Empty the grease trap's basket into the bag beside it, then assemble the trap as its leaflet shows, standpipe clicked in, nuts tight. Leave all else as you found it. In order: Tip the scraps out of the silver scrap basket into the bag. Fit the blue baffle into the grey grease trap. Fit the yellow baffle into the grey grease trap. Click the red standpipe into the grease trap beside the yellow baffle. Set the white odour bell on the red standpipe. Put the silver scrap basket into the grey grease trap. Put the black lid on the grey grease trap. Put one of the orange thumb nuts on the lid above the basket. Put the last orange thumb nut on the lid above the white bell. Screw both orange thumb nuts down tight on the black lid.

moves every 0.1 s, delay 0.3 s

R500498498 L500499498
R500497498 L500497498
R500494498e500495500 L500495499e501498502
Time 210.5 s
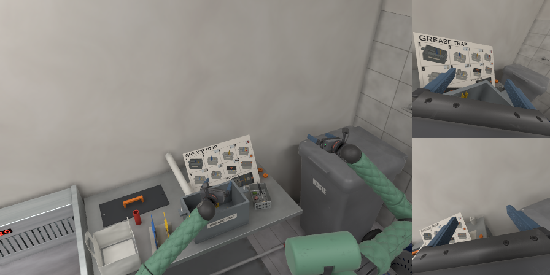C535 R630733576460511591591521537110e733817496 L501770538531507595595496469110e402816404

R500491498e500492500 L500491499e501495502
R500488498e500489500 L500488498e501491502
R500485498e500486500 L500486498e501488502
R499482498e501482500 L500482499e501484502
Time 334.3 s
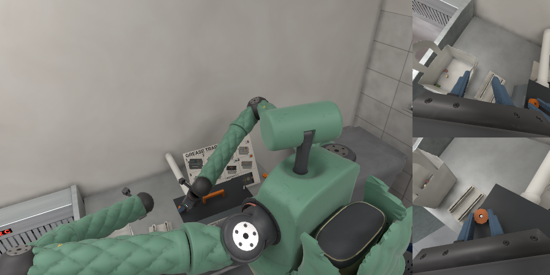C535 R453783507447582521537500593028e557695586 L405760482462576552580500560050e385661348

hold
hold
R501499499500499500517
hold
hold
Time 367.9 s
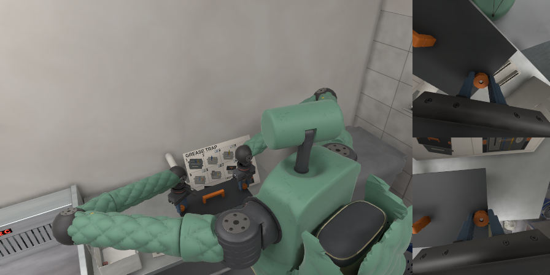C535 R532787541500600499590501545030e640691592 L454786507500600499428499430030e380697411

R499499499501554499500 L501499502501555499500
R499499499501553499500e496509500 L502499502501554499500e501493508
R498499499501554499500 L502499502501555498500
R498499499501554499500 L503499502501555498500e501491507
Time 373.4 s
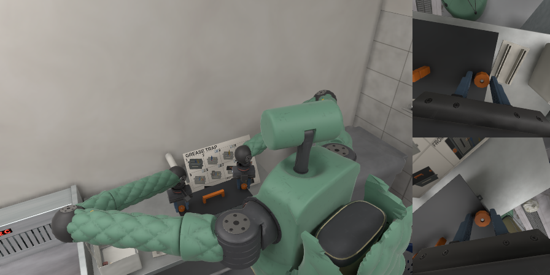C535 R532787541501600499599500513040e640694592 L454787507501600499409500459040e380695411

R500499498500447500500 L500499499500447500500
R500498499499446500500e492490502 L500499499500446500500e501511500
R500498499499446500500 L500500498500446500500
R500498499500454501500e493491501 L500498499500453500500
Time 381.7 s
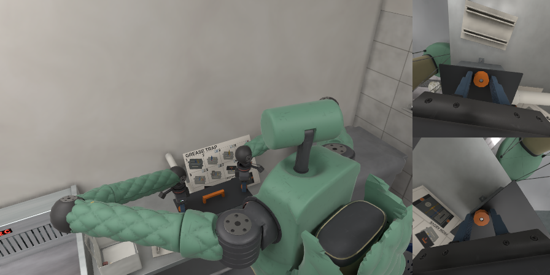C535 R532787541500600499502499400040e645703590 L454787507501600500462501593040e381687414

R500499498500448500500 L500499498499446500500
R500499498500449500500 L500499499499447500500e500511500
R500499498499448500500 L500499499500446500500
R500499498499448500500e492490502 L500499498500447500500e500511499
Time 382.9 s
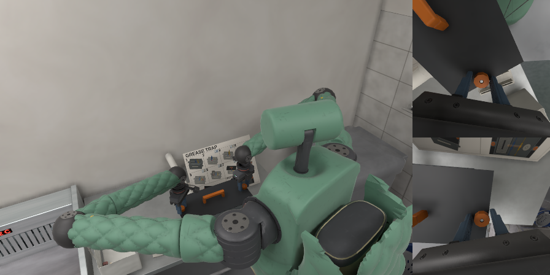C535 R532787541500600500569500572040e639690592 L454787507501600500470500405040e380700409

R500499499 L501498499500476500500
hold
hold
R500499499500500500460 L500500498501500500460
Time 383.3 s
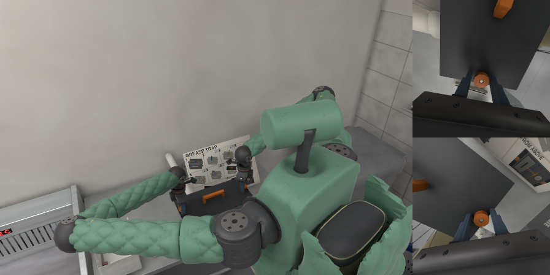C535 R532787541501600500535500594040e638689593 L454787507501600500545499411040e380705408

hold
hold
hold
hold
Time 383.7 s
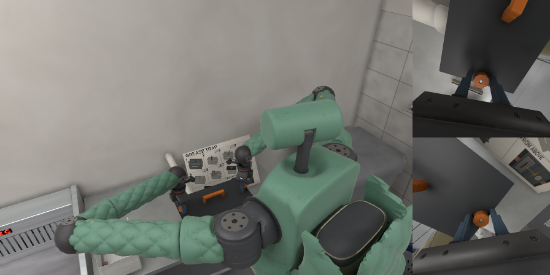C535 R532787541501600499535500594040e638689593 L454787507501600500550499413038e380705408

hold
R501499499500502500500 L501499499500502500500
R501499499501518500500e497501501 L501499499500517500500e500495506
R501499499501539500500 L501499499500537500500
R501499499501550500500 L501499499500547500500
R500499499501554500500e499511500 L501499499500550500500e500491507
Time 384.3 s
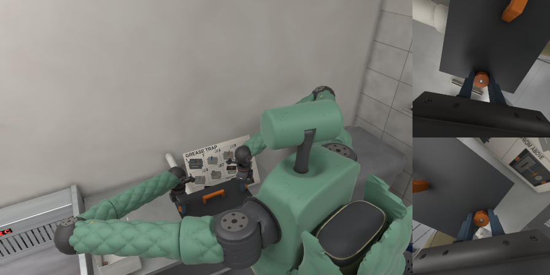C535 R532787541501600499536500593030e638689592 L454787507501600500549500413030e380705408

R500499498501554499500 L501499499501550500500
R500499498501554499500 L501499499501550500500e500492506
R499499498501553499500 L501499499501549500500
R499499498501553499500e496509500 L501499499501549500500e500491507
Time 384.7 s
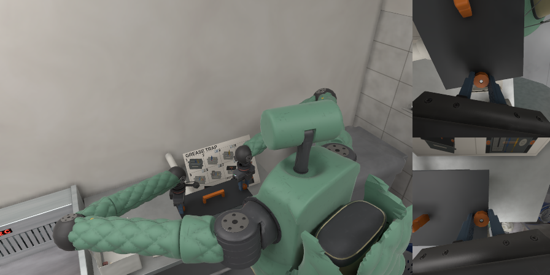C535 R532787541500600499587501550031e640692592 L454787507501600500488500401030e380701409

R499499498501554499500 L501499499501551500500
R498499498501554499500 L501499499501551499500
R498499498500555499500e495510500 L501499499501551499500e501493505
R498499498500554499500 L501499499501550499500
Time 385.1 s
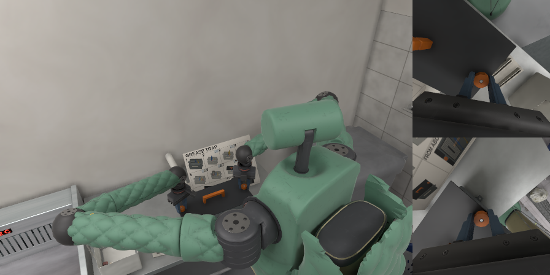C535 R532787541499600499596500472031e643696591 L454787507500600499423500436030e380697411

R497499499500553499500 L501499500501549499500e501492507
R497500499500552499500 L501499499501549499500
R497500499500545500500 L501499499501550499500
R497500500501534500500 L501499499501550499500e501495505
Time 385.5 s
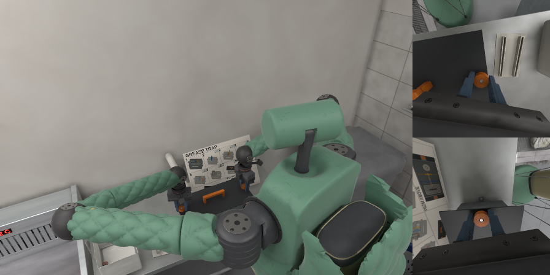C535 R533787541500600500545500411031e644700590 L454787507500600499400500507030e380693412

R497500500501529500500e495504501 L501499499500550499500
R497500500501528500500 L501499499500549499500
R497500500501528500500 L501499499500543499500
R497500501501527500500 L501499499500533499500e501496505
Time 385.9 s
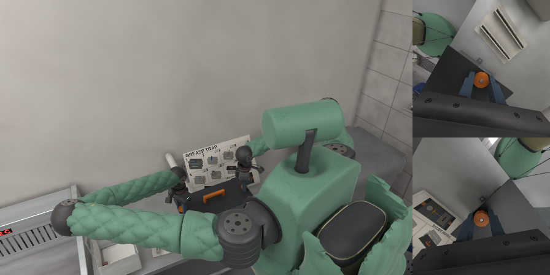C535 R533787540501600499480499402031e645704590 L454787507500600500432500574030e380689414

R497500501501527500500 L502499499500528499500
R498500501501527500500 L502499499500527499500
R498500501502527500500e495505500 L502499499500528499500
R498500501502528500500 L501499499500528499500
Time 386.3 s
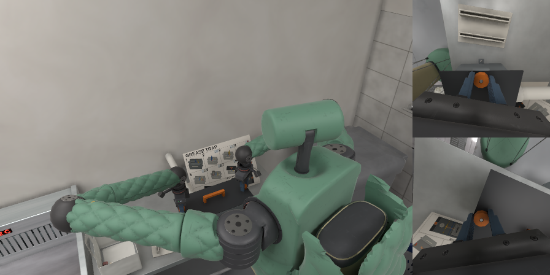C535 R532787540501600499442499418031e645706589 L454787507500600500489500599030e381686415

R498500501502528500500 L501499499500527499500e501495505
R498500501502527500500 L501499499500527500500
R498500501501523500500e497502501 L501499499501522500500
R499500501501516500500 L500499499501514500500
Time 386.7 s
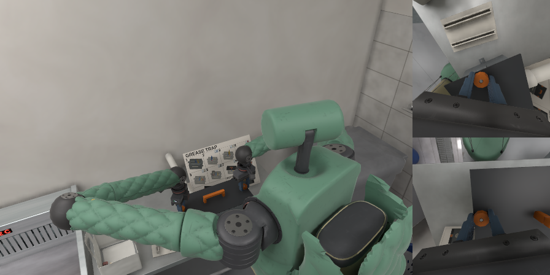C535 R532787540500600499415500448031e646708589 L454787507501600500530500595030e381684416

R499500500501511500500 L500499499501511500500
R499500499501510500500 L500499499501510500500
R499500499501510500500 L501499499501510500500
R499500498500510500500 L501499499501511500500
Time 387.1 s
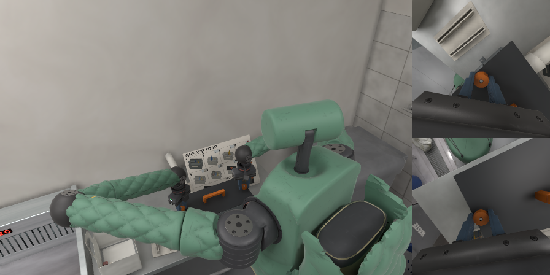C535 R532787541500600499403500477031e646709589 L454787507501600499558500582029e381682416

R499500498500509500500 L501499499501511500500
R499500498500509500500 L501499499501510500500
R500498498500497500500 L500499498500497500500
hold
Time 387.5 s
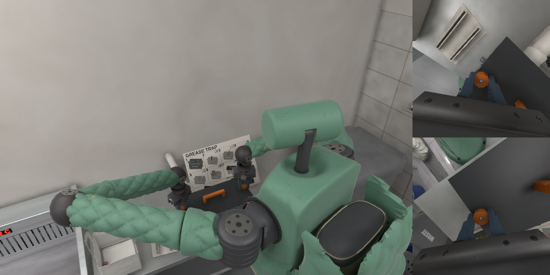C535 R532787541500600500400500491030e647710588 L454787507501600500568500573029e381682416

hold
hold
hold
R500498498500509500500
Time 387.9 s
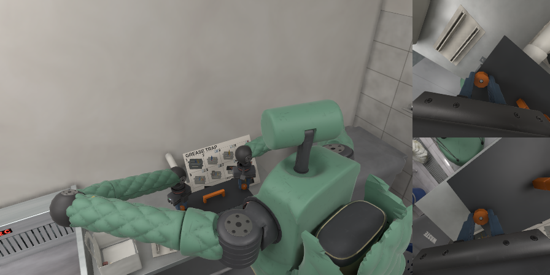C535 R532787541500600499400500493029e647710588 L454787507501600500570500571029e381682416

R500498498501519500500
R500498498501524499500
R500498498500500500500 L500499498500500500500
hold
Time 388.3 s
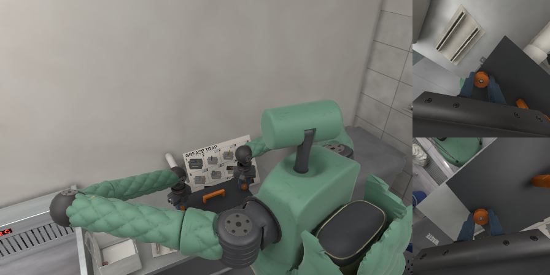C535 R532787541500600499400500501029e647710588 L454787507501600500570500572029e381682416

hold
hold
hold
R500498498500499500500 L500499498500501500500
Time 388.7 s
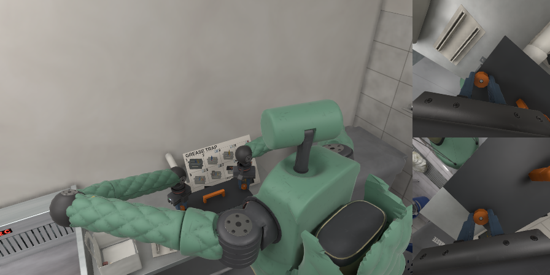C535 R532787541500600499400500507028e647712588 L454787507500600499570500572029e381682416

R500498498500504500500 L500499498500505500500
R500498498500509500500 L500499498500510500500
R500498498500513500500 L500499498500513500500
R500498499501514500500 L500499498500514500500
R500498499501514500500e496501501 L500499498500515500500
R500498499500514500500 L500499498500515500500
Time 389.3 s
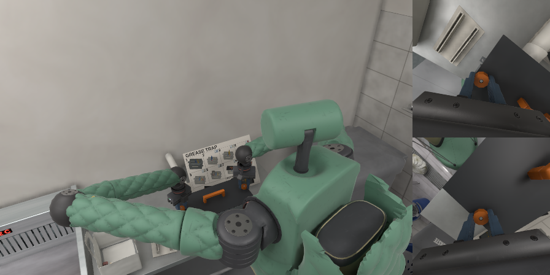C535 R532787541500600499401500511028e648712588 L454787507500600499574500568029e381682416

R500498499500515500500 L500499498500515500500
R500498499500514500500 L500499498500514500500
R500498499501510499500 L500499498501510500500e501498504
hold
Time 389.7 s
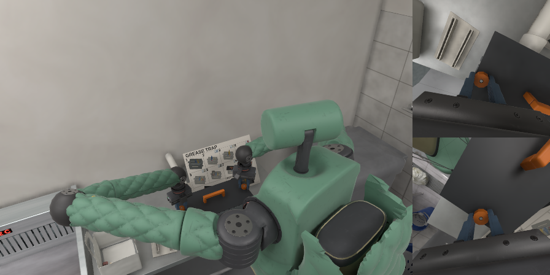C535 R532787541500600499404500528028e648712588 L454787507500600499584500554029e381682417

hold
R499498498500503500500
hold
hold
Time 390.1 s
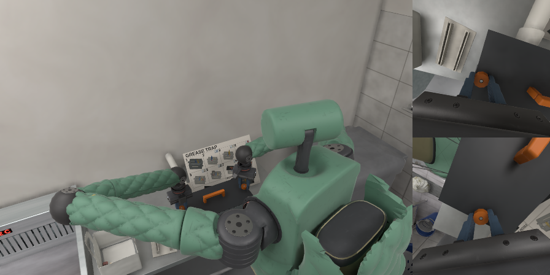C535 R532787541500600500408500539028e648713587 L454787507500600500590500544029e381681417

R499498499500506500500 L500499499500506500500
R499498499500510500500 L500499499500510500500
R499498499500513500500 L500499499500512500500
R499498499500513500500 L500499499500512500500
hold
